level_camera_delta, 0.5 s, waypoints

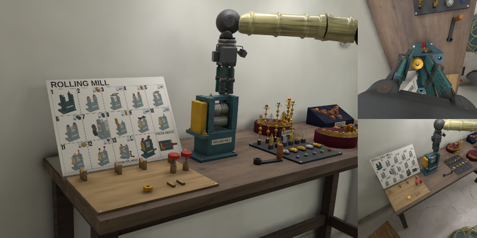R 171 172 1321, 0 100 0, 18 0 -98, 31. Base. Camera 400, 1 22 98, 100 -4 0

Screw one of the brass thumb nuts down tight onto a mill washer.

R500500500500381501500 B500500500
